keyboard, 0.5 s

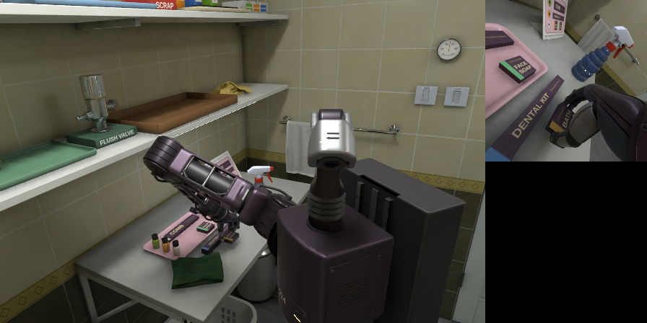R -84 669 993, 0 100 0, 49 0 87, 47, tips 13 9 104, 20 68 106, 5 68 105, -8 34 52, -17 33 47. Base. Camera 1564, -2 37 93, 100 4 0

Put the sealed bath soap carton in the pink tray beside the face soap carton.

> a98 r2 w28 x15 ring 0 0 -4 little -1 1 -4
